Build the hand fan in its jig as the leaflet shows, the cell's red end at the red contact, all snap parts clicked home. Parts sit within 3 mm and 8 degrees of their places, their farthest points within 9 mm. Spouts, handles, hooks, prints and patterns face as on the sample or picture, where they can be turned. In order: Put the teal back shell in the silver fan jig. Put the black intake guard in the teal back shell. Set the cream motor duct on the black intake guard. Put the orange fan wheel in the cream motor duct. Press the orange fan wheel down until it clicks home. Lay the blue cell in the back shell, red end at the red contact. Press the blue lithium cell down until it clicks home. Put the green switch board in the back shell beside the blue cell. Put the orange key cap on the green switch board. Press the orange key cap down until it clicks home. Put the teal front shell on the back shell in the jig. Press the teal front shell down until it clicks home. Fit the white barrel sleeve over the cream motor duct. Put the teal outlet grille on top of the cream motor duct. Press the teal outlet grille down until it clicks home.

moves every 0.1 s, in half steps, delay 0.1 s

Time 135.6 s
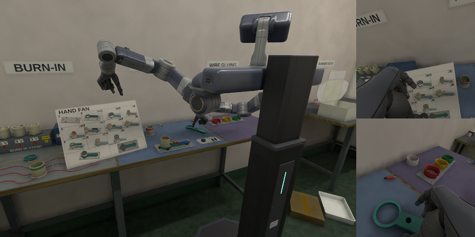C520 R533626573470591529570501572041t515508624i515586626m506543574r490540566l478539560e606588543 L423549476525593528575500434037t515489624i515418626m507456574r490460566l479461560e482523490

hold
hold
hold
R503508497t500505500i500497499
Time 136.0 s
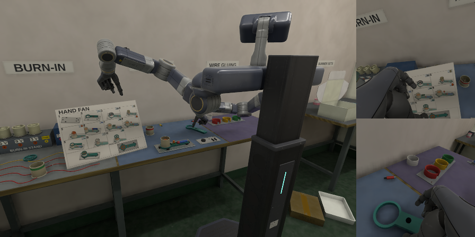C520 R533627573470591529570500572041t515508624i515586626m506543574r490540566l478539560e606588543 L423549476525593528575500434037t515489624i515418626m507456574r490460566l479461560e482523490

R504520495502502501500 L503498499
R503526497t500505500i500496500
R503528497t500504500i500494500
R504522500t500504500
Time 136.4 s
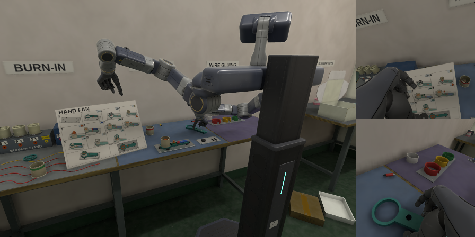C520 R533632572470590530570500571034t515514624i515581625m506543574r490540566l478539560e606590542 L423549476525593528575500434037t515489624i515418626m507456574r490460566l479461560e482523490

R503514499i500495500
R503506499t500503500i500495500
Rt500503500
Rt500504500i500496500
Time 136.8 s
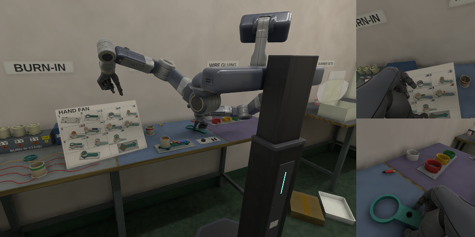C520 R533634572470590530570500571027t515517624i515574625m506543574r490540566l478539560e607591541 L423548476525593528575500434037t515489624i515418626m507456574r490460566l479461560e482523490

Rt500504500i500496500
Rt500504500i500496500
Rt500504500i500496500
Rt500504500i500496500
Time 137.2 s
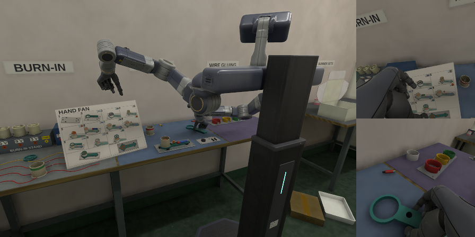C520 R533634572470590530570500571021t515521624i515571625m506543574r490540566l478539560e607591541 L423549476525593528575500434037t515489624i515418626m507456574r490460566l479461560e482523490

Rt500504500i500496500
Rt500501500i500499500
Rt500506499i500494499m500500499r500500499l501500499
Rt500511497i501489497m500500497r500500497l501500497
Rt501514497i502486496
Rm500500497r500500497l501500497
Rt501515497i502486497m500500497r500500497l501500497
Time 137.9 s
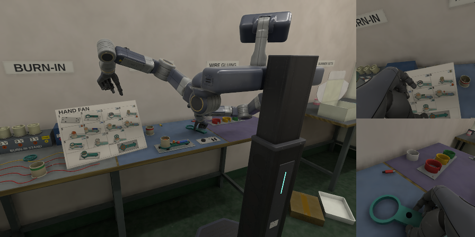C520 R533634572470590530570500571017t515524624i515568625m506543572r490540564l479539558e607591541 L423549476525593528575500434037t515489624i515418626m507456574r490460566l479461560e482523490

Rm500500497
Rm500500497r500500497l500500498
Rt501514497m500500497r500500497l500500498
R503498499
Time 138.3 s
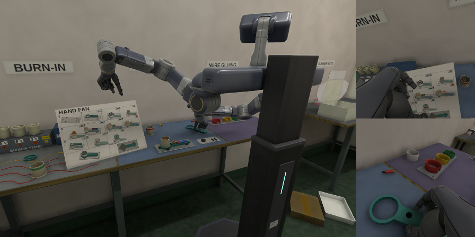C520 R533634572470590530570500571017t515524624i515568626m506544568r490540560l479539555e607591541 L423549476525593528575500434037t515489624i515418626m507456574r490460566l479461560e482523490

R503490499m500500497r500501498l500501498
R501478498
R500464496500498500500e496482511
R497454490500494500500i502485496m500501498r499501499l500501499
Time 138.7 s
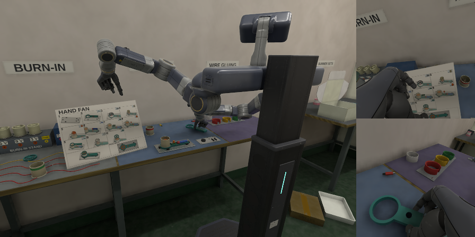C520 R533631572470591530570500571017t515524624i515568626m506544565r490540558l479540552e606591541 L423549476525593528575500434037t515489624i515418626m507456574r490460566l479461560e482523490

R486444474500486500500
R475438452501476498500
R469446441503468499500m500501499r500501499l500501499
R464460435503464497500e483480506
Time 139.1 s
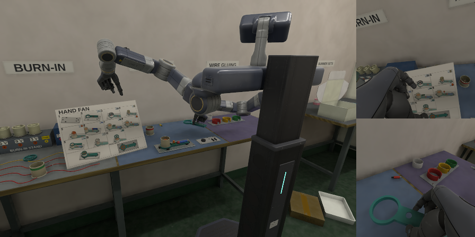C520 R529619564467591526560499580017t515524624i516568626m506545563r490541557l478541552e605586544 L423548476525593528575500434037t515489624i515418626m507456574r490460566l479461560e482523490

R463470433503464497500e479480505
R463476435505466498500e477484500
R463482435505466498500e477488498
R463486435505464498500e477490498
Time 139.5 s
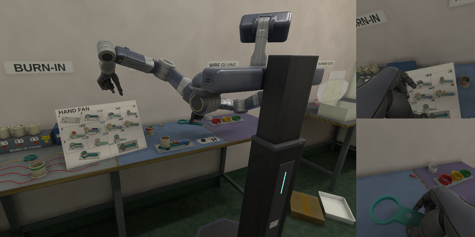C520 R520613550463591519536495593018t515524624i516568626m506545562r490542556l478542551e600583544 L423548476525593528575500434037t515489624i515418626m507456574r490460566l479461560e482523490

R465490433503464499500e478490496
R464490435503464499500
R464492437503466499500
R463494435500464500500
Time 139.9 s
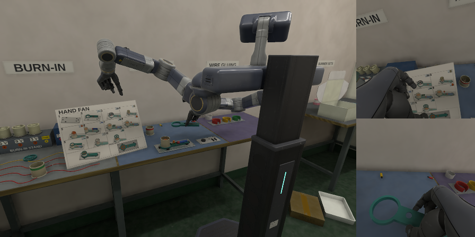C520 R510610533460591510506492599018t515524624i516568626m506545562r490542556l478542551e593580543 L423548476525593528575500434037t515489624i515418626m507456574r490460566l479461560e482522490

R464496437498464499500e482492496
R465500440497466501500e484492496
R465504440496466500500e486494497
R467504441494464500500
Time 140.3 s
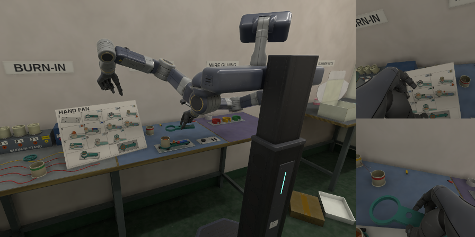C520 R503610521459591499483493598018t515524624i516568626m506545562r490542556l478542551e590579542 L423549476525593528575500434037t515489624i515418626m507456574r490460566l479461560e482522490

R470506448493468502500
R476512457491474501500
R483514470493482502500
R490514481496488500500
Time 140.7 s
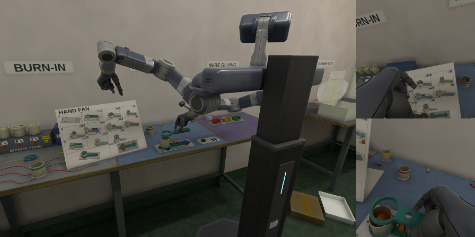C520 R497613510461591485461498592018t515524624i516568626m506545562r490542556l478542551e588579540 L423549476525593528575500434037t515489624i515418626m507456574r490460566l479461560e482523490

R497508490t502514497r500501500
R501502496
R503498499499500502500
hold
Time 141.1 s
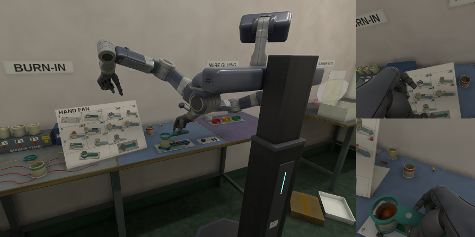C520 R495615508461591483458500591018t516524624i516568626m506545562r490543556l478542551e588581540 L423549476525593528575500434037t515489624i515418626m507456574r490460566l479461560e482523490

R502500501
R504506501499500502500
R504510501
R504514501499500502500
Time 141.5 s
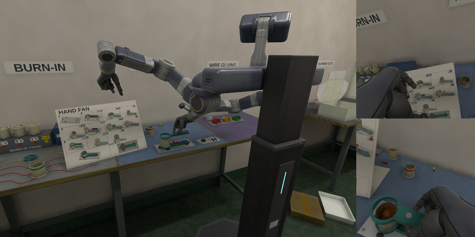C520 R495615508460590482458500591018t516524624i516568626m506545562r490543556l478542551e589581540 L423549476525593528575500434037t515489624i515418626m507456574r490460566l479461560e482523490

R504516500e506504502
R503518499e504502501
R503520499
R503524499
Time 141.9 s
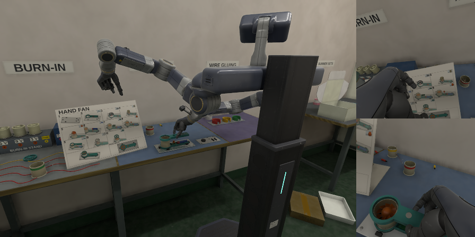C520 R496620508460590482458500591018t516524624i516568626m506545562r490543556l478542551e590583539 L423548476525593528575500434037t515489624i515418626m507456574r490460566l479461560e482523490

R503526499
R503528499
R503528499
R503522499
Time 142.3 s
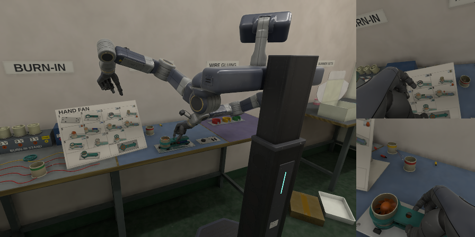C520 R496626508460590482458500591018t516524624i516568626m506545562r490543556l478542551e591586539 L423549476525593528575500434037t515489624i515418626m507456574r490460566l479461560e482523490

R503516499
R503508499
hold
hold
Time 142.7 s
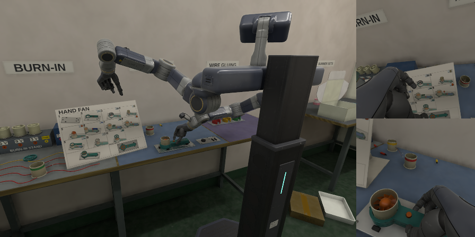C520 R496629508460590482458500591018t516523624i516568625m506545562r490543556l478542551e592588538 L423549476525593528575500434037t515489624i515418626m507456574r490460566l479461560e482523490

Rt501507498i501493498
Rt500499500i500499500
R502498501t500498500i500502500
Rt500498500i500503500e500492504
R503492499t500497500i500504500
R503486499
R503482499i500503500m500500501r500500501l500500501
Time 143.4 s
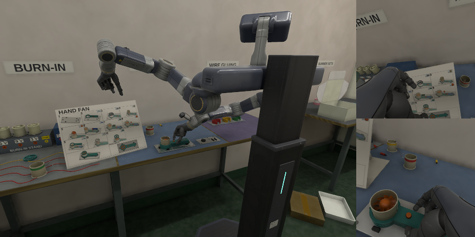C520 R496628508460590482458500591023t515520624i516572626m506545562r490543556l478542551e592586538 L423549476525593528575500434037t515489624i515418626m507456574r490460566l479461560e482522490

R503482499t499500500m500499505r500500503l501498503
R503488499t500501500m500498507r500499503l501497504
Rm500498507r500498506l500499504
R503498499m500500506r500499504l500499502
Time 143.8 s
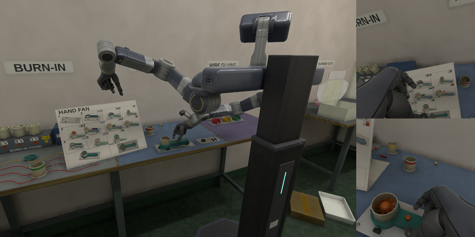C520 R496625508460590482458500591024t515520624i516574626m506544568r490542559l479540554e591585539 L423549476525593528575500434037t515489624i515418626m507456574r490460566l479461560e482522490

Rm500500505r500500504l500500502
Rt500504500i500496500r500499504l501499504
Rt500512500i500488500
Ri500488500
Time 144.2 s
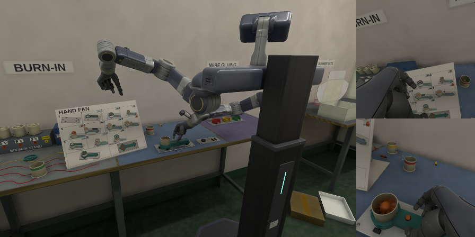C520 R496625508460590482458500591017t515524624i515570626m506543574r490540565l479539559e591585539 L423549476525593528575500434037t515489624i515418626m507456574r490460566l479461560e482522490

hold
Rt500504499i500495499
Rt500501500i500497500
Rt500501499i500497499
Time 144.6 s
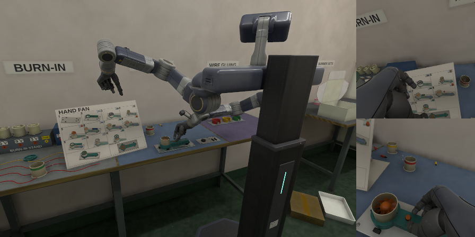C520 R496625508460590482458500591004t515533624i516561625m506543574r490540566l479539560e591585539 L423549476525593528575500434037t515489624i515418626m507456574r490460566l479461560e482522490

Rt500506499i501492498m500500498r500501498l500501498
Rt499500500i500499500m499500500r500501500l500501500
Rt500504499i501496499m500500499r500500499l500500499
R503500499t500499501i500504501m500500501r500500501l500500501
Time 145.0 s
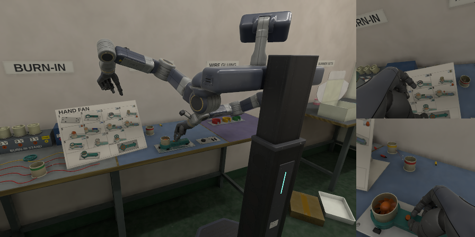C520 R496625508460590482458500591000t515535623i516556625m506543573r490541565l479540559e591585539 L423549476525593528575500434037t515489624i515418626m507456574r490460566l479461560e482522490

R506506500t500503499i500498499
R510512502t501507498i501494498m500500498r500500498l500500498
R508518501t500498501i499503501m500500501r500500501l500500501
R506524502500500500500m500500501r500500501
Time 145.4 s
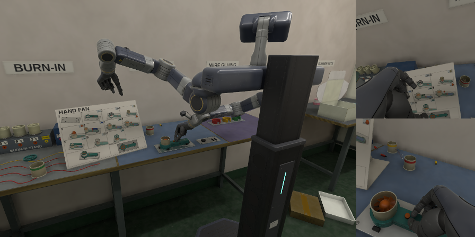C520 R497626508460590481458500591000t517538623i517553623m506543573r490540565l478539558e592586539 L423548476525593528575500434037t515489624i515418626m507456574r490460566l479461560e482522490

R503532503t497495502
R501540503t496494502i499507502e501508496
Rt494494502i498508502
Rt494493502i498509502
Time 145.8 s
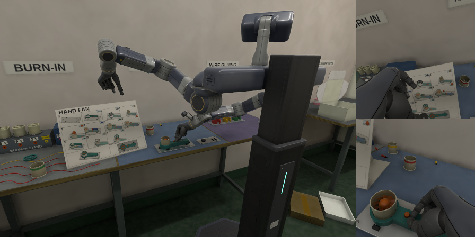C520 R497627508458589481457499590000t519538623i517554624m506543574r490540566l478539560e594587539 L424548476525593528575500434037t515489624i515418626m507456574r490460566l479461560e482523490

R499526502t493492502i498510503
R500512500t492492502i498511503
R500500500t491492502i498511503
R503490499t491492502i498512503
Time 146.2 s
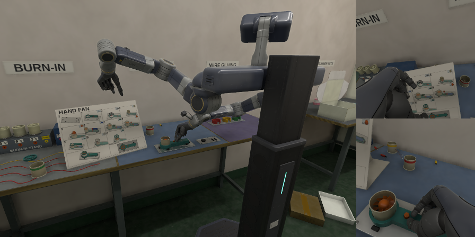C520 R497626508459589481457500591000t518536624i516557625m506543574r490540566l478539560e593587539 L423549476525593528575500434037t515489624i515418626m507456574r490460566l479461560e482523491

R503490497t492493501
Ri500499500
Rt499499500i501494499
R503498499t504504499
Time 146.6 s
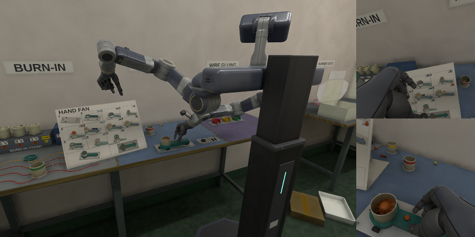C520 R497625508460590481458500591010t509528625i515564627m506543574r490540566l478539560e593586539 L423548476525593528575500434037t515489624i515418626m507456574r490460566l479461560e482522490

R502496501t505502499i500499499
R505488504t505493499i500510499
R510480512502504501500t503483499i500518499e501486509
R522478532508510501500t501476500i499525500
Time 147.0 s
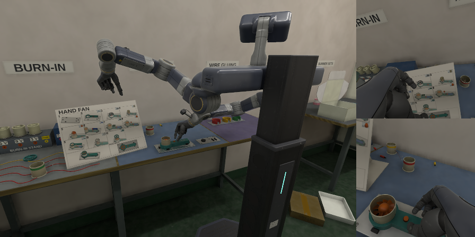C520 R497623509460590482458500591013t514527625i515566626m506543574r490540566l478539560e593586539 L423548476525593528575500434037t515489624i515418626m507456574r490460566l479461560e482522490

R535480556515516499500t500474500i499526500
R543484574518522498500t500480500i500519500
R548488582518524498500e533490519
R551490585516524497500e537488520
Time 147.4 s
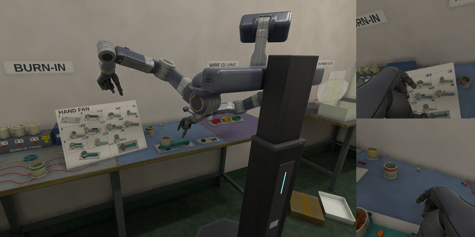C520 R504620523459591497471490595056t515499625i515595626m506543574r490540566l478539560e597584542 L423548476525593528575500434037t515489624i515418626m507456574r490460566l479461560e482522490

R550492587516524497500i500501500e538490519
R549494587514524497500e537492514
R549496587511524498500e538492512
R549496587510524497500e538492512
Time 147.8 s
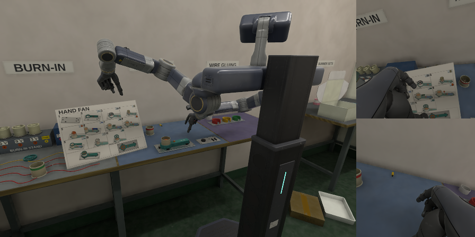C520 R515618543462591514488479597059t515496624i515597626m506543574r490540566l478539560e606581547 L423548476525593528575500434037t515489624i515418626m507456574r490460566l479461560e482523490

R550496587510524497500e537492510
R550498587508522496500e537490510
R549498587505522498500e536492507
R548498589503522499500e537496505
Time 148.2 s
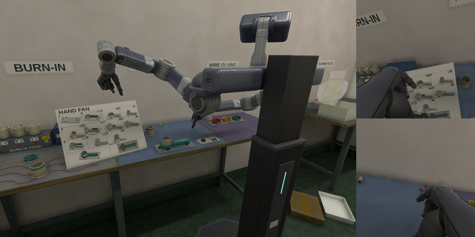C520 R527618566468591527507473596059t515496624i515597626m506543574r490540566l478539560e616579549 L423548476525593528575500434037t515489624i515418626m507456574r490460566l479461560e482522490

R548498589502522501500e535494504
R550500589500522500500e533494504
R550498589497520501500e531494503
R550500589497520503500e529494502
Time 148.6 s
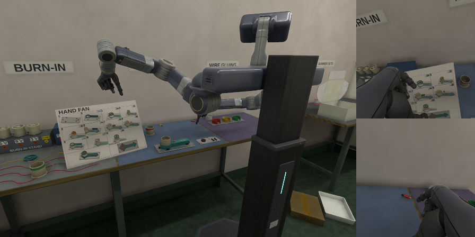C520 R536618584472591531520474594059t515496624i515597626m506543574r490540566l478539560e622578550 L423549476525593528575500434037t515489624i515418626m507456574r490460566l479461560e482522490

R550500589494520504500e525494501
R550500589493518506500e521494501
R552502590493518508500e519494501
R552502590490518509500e513494500
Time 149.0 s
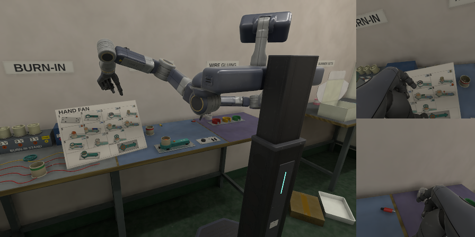C520 R546618604473591531534479592059t515496624i515597626m506543574r490540566l478539560e628577551 L423549476525593528575500434037t515489624i515418626m507456574r490460566l479461560e482523490

R550504589489518511500e506492502
R552506590491518512500
R550506589491518512500
R546508581489516513500
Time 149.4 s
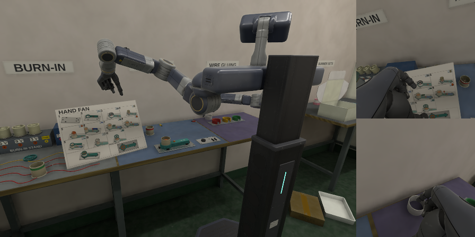C520 R557620625470591527548490587059t515496624i515597626m506543574r490540566l478539560e630575551 L423548476525593528575500434037t515489624i515418626m507456574r490460566l479461560e482523490

R542512571491514512500
R530514550495510509500
R517512528496506505500
R508506512
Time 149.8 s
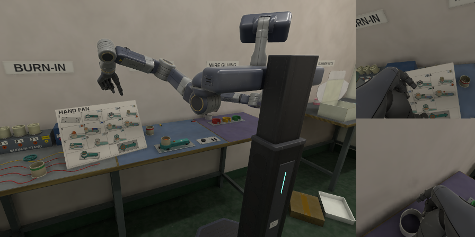C520 R564623639465591524557500582059t515496624i515597626m506543574r490540566l478539560e627575551 L424548476525593528575500434037t515489624i515418626m507456574r490460566l479461560e482522490

hold
hold
hold
R501510496t500504500i500497500e497496501
R502522494t500505500i500496500
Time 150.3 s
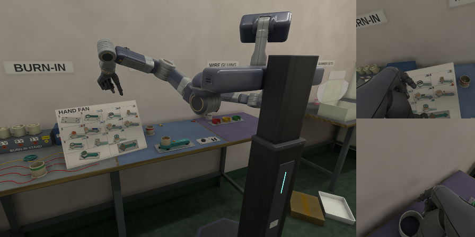C520 R565624640465591524557500582058t515497624i515596626m506543574r490540566l478539560e626574552 L424548476525593528575500434037t515489624i515418626m507456574r490460566l479461560e482523490

R504528495502502501500t500505500i500496500
R503532497t500505500i500496500
R501526496t500505500i500496500
R501516496t500505500i500496500
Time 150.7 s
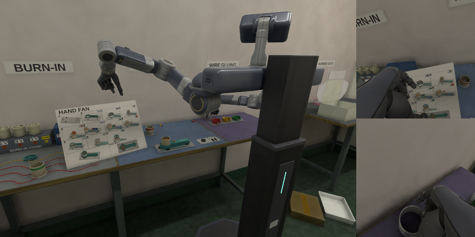C520 R565630639466591525558500582050t515503624i515591626m506543574r490540566l478539560e626576551 L424548476525593528575500434037t515489624i515418626m507456574r490460566l479461560e482523490

Rt500504500i500496500
Rt500504500i500496500
Rt500504500i500496500
Rt500504500i500496500
Rt500504500i500496500
Rt500504500i500496500
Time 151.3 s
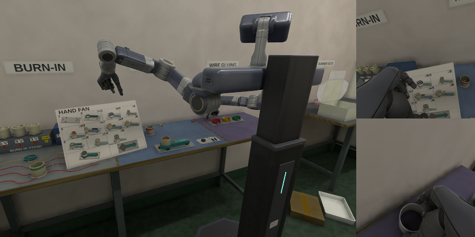C520 R565632639465590525558500582039t515510624i515584626m506543574r490540566l478539560e625577550 L424548476525593528575500434037t515489624i515418626m507456574r490460566l479461560e482523490

Ri500496500
Rt500502500i500497500l501500499
Rt500506500i500493500m500500498r500500498l501500498
Rt501511499i501489499m500500497r500500497l501500497
Rm500500497
Rt501513499i501488499m500500497r500500497l500500497
Rm500500497r500500497
Rm500500497l500500498
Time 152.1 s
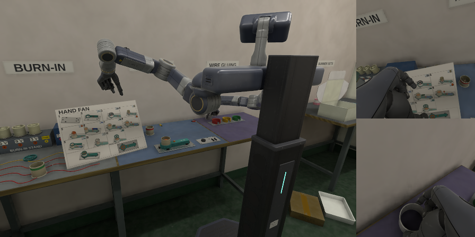C520 R565632639465590525558500582035t515512624i515581626m506544571r490540563l479539557e625577550 L423548476525593528575500434037t515489624i515418626m507456574r490460566l479461560e482523490

Rm500500497r500500497l501501498
hold
R501490498m500500497r500500497l500501498
R500480496
